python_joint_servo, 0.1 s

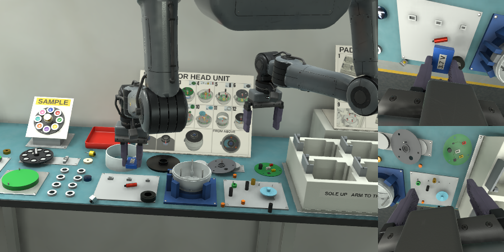R joints -23 7 -17 116 6 -92 13, 283 -171 184, 0 0 -100, 0 -100 0, 94. L joints -24 1 0 103 -1 -80 -19, 281 251 105, 0 1 -100, -34 -94 -1, 33. Torso joints 690. Base. Camera -968 487 780, 87 -29 -40, -30 -95 4
right.servo_j([-0.394, 0.131, -0.303, 2.025, 0.102, -1.612, 0.226])
right.gripper.move(0.094)
left.servo_j([-0.417, 0.012, 0.001, 1.806, -0.014, -1.389, -0.326])
left.gripper.move(0.033)
torso.move(0.690)
base.move(0.000, 0.000, 0.000)

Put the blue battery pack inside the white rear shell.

left.servo_j([-0.435, 0.092, -0.142, 1.860, -0.145, -1.417, -0.451])
left.gripper.move(0.029)
